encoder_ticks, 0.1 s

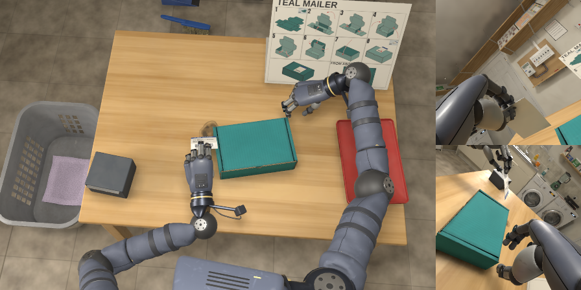R joints 65 40 -42 47 102 -93 -83, 620 -322 884, 2 17 -99, 10 98 17, 35, tips 15 22 124, 23 72 125, 6 71 125, -10 40 66, -21 39 59. L joints 34 18 -75 113 -57 -75 78, 531 -27 921, 88 -7 -47, -47 4 -88, 0, tips 14 -42 123, 23 -53 125, 6 -53 125, -11 -43 56, -22 -42 51. Torso joints 626. Base. Camera 26 3 2124, 39 -5 -92, -15 -99 -1
2783,2501,1570,2587,3204,986,1108,35,15,22,124,23,72,125,6,71,125,-10,40,66,-21,39,59,2440,2247,1199,3337,1399,1189,2939,0,14,-42,123,23,-53,125,6,-53,125,-11,-43,56,-22,-42,51,626,0,0,2048

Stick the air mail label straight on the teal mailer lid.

2782,2501,1570,2587,3204,987,1107,35,15,22,125,23,72,126,6,71,125,-10,40,66,-21,39,59,2469,2092,1174,3191,1376,1137,2934,0,16,-52,119,22,-46,122,6,-47,121,-11,-43,56,-22,-42,51,627,0,0,2048
